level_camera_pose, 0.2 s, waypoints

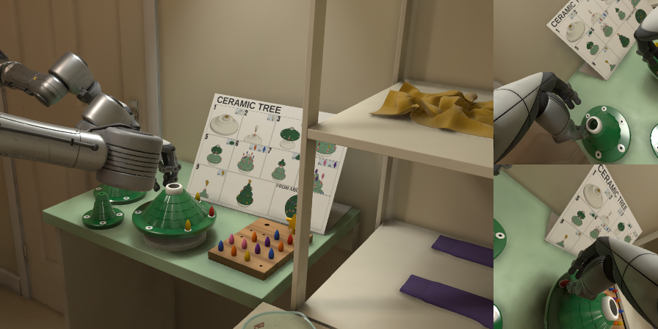R -198 552 1283, 19 98 -10, 79 -9 61, 14, tips 16 36 135, 26 66 136, 6 66 135, -11 44 70. L -336 503 1440, 0 100 0, -82 0 -57, 43, tips 14 -21 134, 26 -80 136, 7 -80 135, -11 -43 71. Base. Camera 655, 1 36 93, 100 -2 0
R451638571519598490579491561014t500500500i500500500m500500500r500500500 L416626610500600500418500443043t500500500i500500500m500500500r500500500 B500500500

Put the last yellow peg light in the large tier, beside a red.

R453629568519598490579491561019t500497500i500503499m501503500 Li500499499
